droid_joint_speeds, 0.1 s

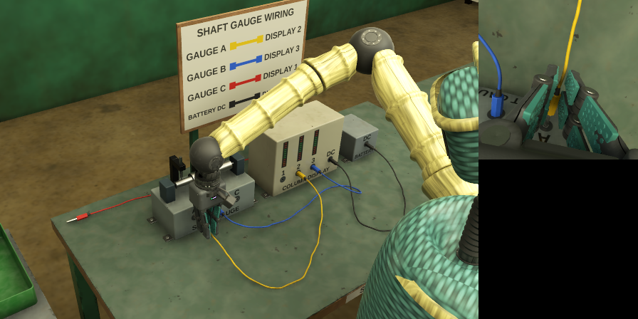R joints 120 30 56 111 -72 -65 85, 675 -57 926, 2 -1 -100, 26 96 -1, 12. Torso joints 586. Base. Camera -47 740 1869, 51 -65 -56, -78 -63 2

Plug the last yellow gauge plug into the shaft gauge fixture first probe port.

[-0.02, -0.01, -0.02, -0.12, 0.03, -0.01, -0.11, 0.94, 0.000, 0.000, 0.000, 0.00]
